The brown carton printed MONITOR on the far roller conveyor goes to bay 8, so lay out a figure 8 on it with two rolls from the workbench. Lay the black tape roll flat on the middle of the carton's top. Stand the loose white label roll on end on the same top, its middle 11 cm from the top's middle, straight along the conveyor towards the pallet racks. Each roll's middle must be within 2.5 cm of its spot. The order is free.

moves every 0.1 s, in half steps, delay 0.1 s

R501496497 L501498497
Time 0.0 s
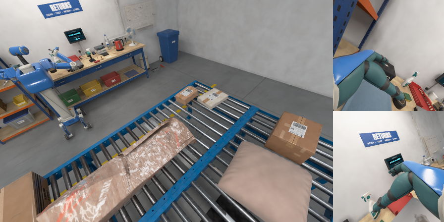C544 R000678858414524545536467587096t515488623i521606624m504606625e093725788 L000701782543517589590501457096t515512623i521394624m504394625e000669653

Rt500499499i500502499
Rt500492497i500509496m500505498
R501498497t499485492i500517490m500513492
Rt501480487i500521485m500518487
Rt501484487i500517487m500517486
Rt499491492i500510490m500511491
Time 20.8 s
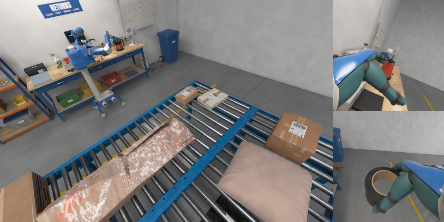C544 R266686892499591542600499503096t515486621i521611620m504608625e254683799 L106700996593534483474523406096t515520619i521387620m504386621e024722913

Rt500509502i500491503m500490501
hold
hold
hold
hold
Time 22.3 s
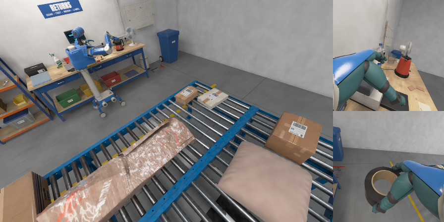C544 R267687893499591542600500503096t516486621i521611620m504607625e254683798 L088712999584555500484525404096t515520619i521387620m504386621e025720916

R499498492 L434528550503470523500e487466499
L439528546502468521500e485462495
R500500494 L443524540501466519500
R500500494 L448520536499466518500
R500500494t499514503i500487504m501487501 L452518532497466514500e490470497
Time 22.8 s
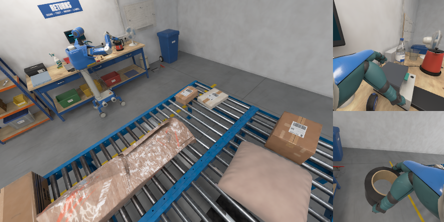C544 R267688892499591542600500502096t516486621i521611620m504607625e254683798 L071721999569569522507524403096t515520619i521387620m504386621e022710916

R500500494 L457518528496464512500e497486503
R500500494 L462514524496464510500e502502506
R500498494 L465510520496464510500e506510509
R499500492500502500500 L468508517495462509500e506510510
L469506514494462507500e507508512
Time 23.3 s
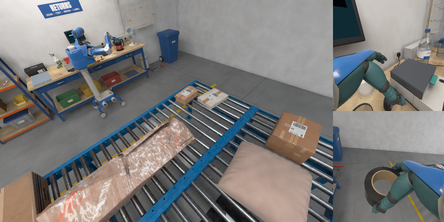C544 R267689892499591542600500502096t515486621i521611620m504607625e254684797 L061726999553576537532522408096t515520619i521387620m504386621e022709917

R500500494 L473504513495462504500
R498500494 L474504510495462504500
R498500494 L477502507495462504500
R500498494 L479502506494462502500e506492521
R500498494 L483500505496462500500e507490523
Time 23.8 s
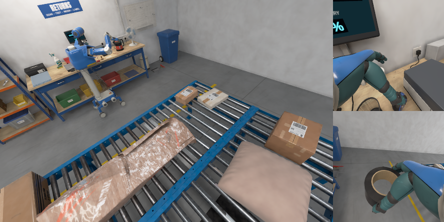C544 R267690891500591542600500501096t515486621i521611620m504607625e254684796 L052728999533581549563520425096t515520619i521387620m504386621e024711922

R499498492 L484498502497464499500
R499498492 L486500501497464499500
R500500494 L484500502497462499500
R500500494500502500500 L484500502497462497500
R500500494 L484500504495462498500
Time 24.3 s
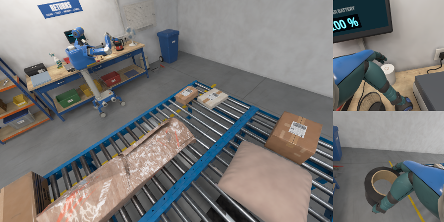C544 R267691890500591542600500501096t515486621i521611620m504607625e254684795 L047729999516582555585517450096t515520619i521387620m504386621e028710929

R500498494 L483502505495462498500e515472537
R500500494 L483502505497464497500e516462539
L481504506497464497500e515452537
R499498492 L480506508499462496500e522452543
R497498493 L478508509499462498500e527454545
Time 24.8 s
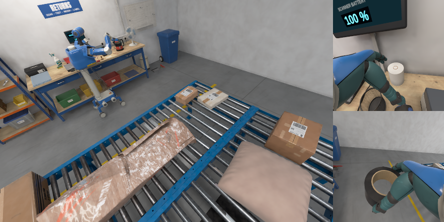C544 R267692889500591542600500500096t515486621i521611620m504607625e253685794 L042731999500584555597513480096t515520619i521387620m504386621e032701939

R498500494 L478510511497464497500e530450544
R500500494 L475514514497464497500e539458549
R500500494502502499500e499496496 L470516516499462496500e543478549
R500498494e499502498 L463526526500462496500e553506552
R500500494e500506500 L458536530500466496500
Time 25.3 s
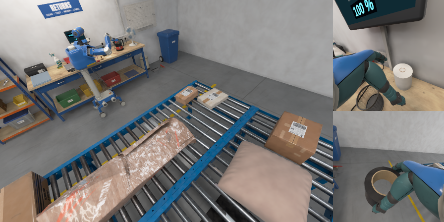C544 R267692889500591542600500500096t515486621i521611620m504607625e253684793 L036735999486585551599510511096t515520619i521387620m504386621e040693949

Re500502500 L465540531499476498500
R498500494 L474536526500488500500
R498496494 L486518514500496500500
L494504500
hold
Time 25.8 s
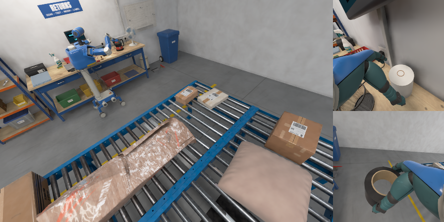C544 R267693889501591542600500499096t515486621i521611620m504607625e253685792 L027745999478586547595508530096t515520619i521387620m504386621e052700959

hold
hold
hold
L500494496
hold
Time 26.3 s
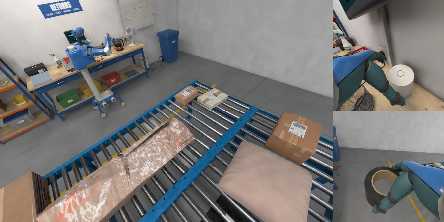C544 R267693888501591542600500499096t515486621i521611620m504607625e253685792 L027744999478585547595508529096t515520619i521387620m504386621e051700958

hold
hold
L491500510500502500500e513490512
L480508525503504501500e526496522
L473522535503506501500e540514525
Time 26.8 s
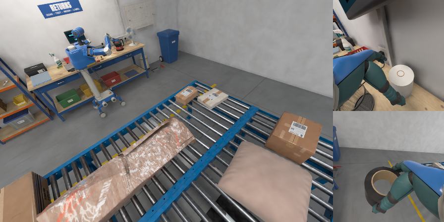C544 R267693888501591542600500499096t515486621i521611620m504607625e253685793 L026745999478585547595508529096t515520619i521387620m504386621e054699960

L477540533e554524528
L485542521502504499500e545522525
L493538509e530514516
L497532499
L499522496501500502500
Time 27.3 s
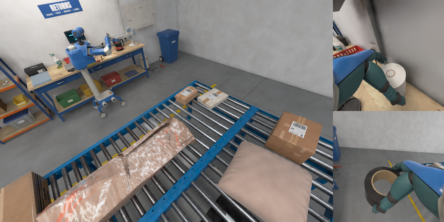C544 R267693889501591542600500499096t515486621i521611620m504607625e253685793 L022755999480585549596508525096t515520619i521387620m504386621e063704965

L500512496
hold
hold
Lt500495503i500505503m500504503
hold
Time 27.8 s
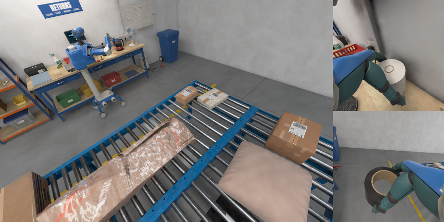C544 R267693888501591542600500499096t515486621i521611620m504607625e253685792 L022758999479585549596509525096t515520619i521387620m504387621e064705965

Lt500494503i500506503m500505503
Lt500495502i500506503m500506502
Lt500495502i500502501m500506501
Lt500496502i500499500m500505501
Lm500506500
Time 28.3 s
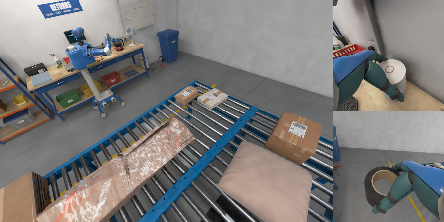C544 R267693888501591542600500499096t515486621i521611620m504607625e253685792 L022758999479585549596509526096t515512623i521392623m504395625e064705965

Lt500497501m500505500
Lt500494501m500505500
Lm500501500
Lt500495500
Lt500496499
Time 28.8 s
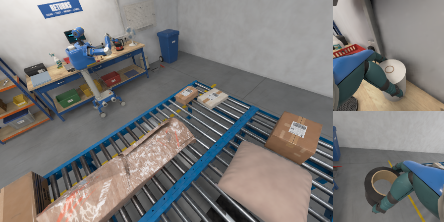C544 R267693888501591542600500499096t515486621i521611620m504607625e253685793 L022758999479585549596509526094t515504625i521390623m504400625e064705965

hold
Lt500498500
Lt500488502i500512504m500506501
Lt501474501i500520506m500510501
Lt501463498i499526506m500514500
hold
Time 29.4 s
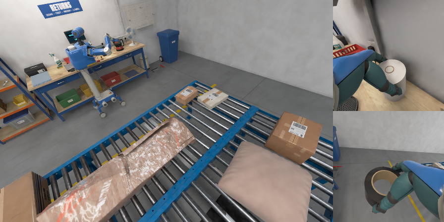C544 R267693888501591542600500499096t515486621i521611620m504607625e253685793 L022758999479585549596509526088t515501625i522394624m504402626e064705965

hold
L506476493
L514452486
L523422476
L535402463
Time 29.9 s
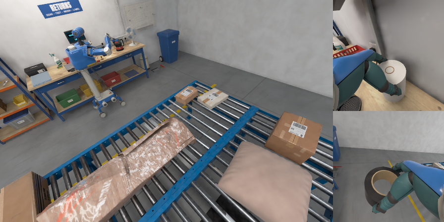C544 R267693889501591542600500499096t515486621i521611620m504607625e253685793 L024753999480585549596509525087t514501625i521395625m504402626e060702964

L544392454t504463497i499521504
L550392452
L555398454e480424478
L556402458e493426483
L559402459e507414484
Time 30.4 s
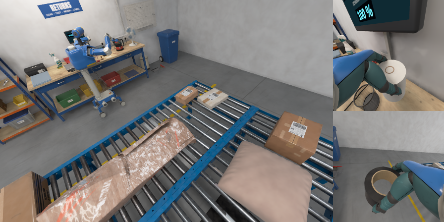C544 R267693888501591542600500499096t515486621i521611620m504607625e253685792 L038726999479585549596509525086t514500624i521397625m504402626e049677956

L562404462e520408486
L569406474499506498500e520436492
L574408490499512498500e509484501
L573414505502520499500e498540516
L570422519500522500500t504463498i498519504e508566531
